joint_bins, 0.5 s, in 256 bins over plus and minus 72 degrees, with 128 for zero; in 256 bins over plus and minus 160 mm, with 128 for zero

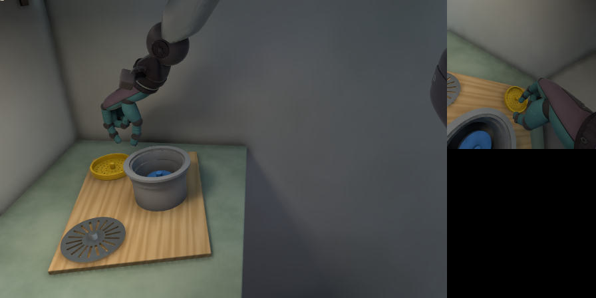R joints 7 64 4 79 -13 0 5, 702 -31 937, 1 -1 -100, 100 0 1, 12, tips 15 28 124, 16 66 126, 6 43 74, -10 40 66, -22 39 60. Torso joints 854. Base. Camera 308 493 1262, 27 -83 -49, -95 -31 0

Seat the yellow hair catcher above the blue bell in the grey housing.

134 153 138 91 124 141 121 32 128 128 128 128 128 128 128 128 128 128 128 128 128 128 128 128 128 128 128
